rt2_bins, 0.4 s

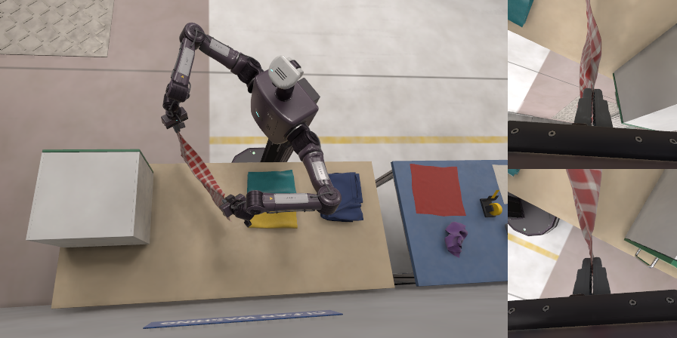R 500 -203 1291, 8 11 -99, 100 1 8, 2. L 498 223 1291, 7 -52 -85, 100 0 8, 2. Base. Camera 703 484 2686, -27 -21 -94, -82 57 10

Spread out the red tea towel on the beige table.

0 128 127 128 128 128 128 248 128 127 128 128 128 128 255 128 128 128
